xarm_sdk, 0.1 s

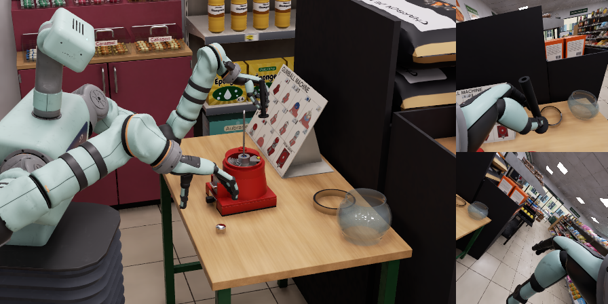R 469 -307 411, 19 13 -97, 96 16 21, 81, tips 13 -10 103, 18 89 104, 3 90 105. L 557 407 334, 38 -43 -82, -79 -62 -5, 3, tips 13 -28 104, 13 -49 105, 6 -38 53. Base. Camera 590 -1439 1037, -7 90 -42, 100 7 0
right.set_servo_cartesian([468.9, -307.0, 410.8, 167.8, -5.2, 100.4])
right.set_gripper_position(850)
right.move_thumb(12.7, -10.5, 103.3)
right.move_index(17.8, 89.1, 104.2)
right.move_middle(3.4, 89.7, 105.2)
left.set_servo_cartesian([557.0, 407.4, 333.5, -176.7, -35.0, -53.8])
left.set_gripper_position(32)
left.move_thumb(12.6, -27.9, 104.2)
left.move_index(13.4, -49.3, 105.2)
left.move_middle(5.6, -37.8, 53.3)
base.move(0.0, 0.0, 0.0)

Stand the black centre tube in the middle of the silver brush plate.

right.set_servo_cartesian([468.7, -307.3, 410.8, 167.8, -5.2, 100.4])
right.move_thumb(12.6, -10.3, 103.3)
right.move_index(17.8, 89.0, 104.3)
right.move_middle(3.4, 89.6, 105.3)
left.set_servo_cartesian([521.9, 426.7, 359.3, -176.5, -31.8, -52.9])
left.set_gripper_position(5)
left.move_thumb(13.6, -39.5, 100.4)
left.move_index(15.2, -38.4, 101.4)
left.move_middle(5.6, -37.8, 53.2)
base.move(0.0, -0.3, 0.0)
